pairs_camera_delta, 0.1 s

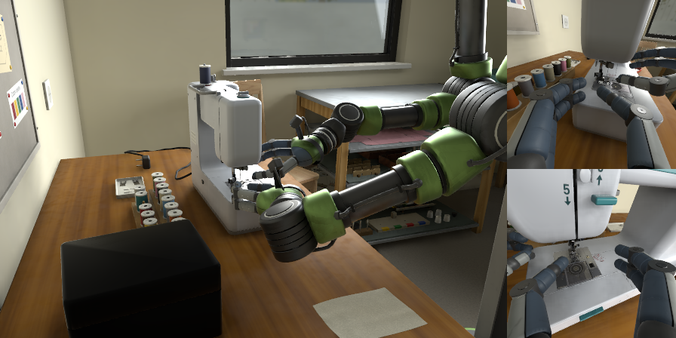R 10 -9 963, -95 30 12, -5 -50 86, 68, tips 0 -43 145, 12 42 147, -12 41 146. L -15 42 858, -56 -18 81, 82 -19 53, 15, tips 0 16 145, 12 -16 146, -12 -16 146. Base. Camera 433, 0 -94 -34

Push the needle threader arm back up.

R: position x=-8 y=+1 z=-6 rotation rx=+0.0 ry=+3.6 rz=+1.8 grip=+5 thumb thumb_x=+0 thumb_y=-1 thumb_z=+0 index index_x=+0 index_y=+3 index_z=+0 middle middle_x=+0 middle_y=+3 middle_z=+0 | L: position x=+0 y=+0 z=+0 grip=+1 thumb thumb_x=+0 thumb_y=+1 thumb_z=+0 index index_x=+0 index_y=+0 index_z=+0 middle middle_x=+0 middle_y=-1 middle_z=+1
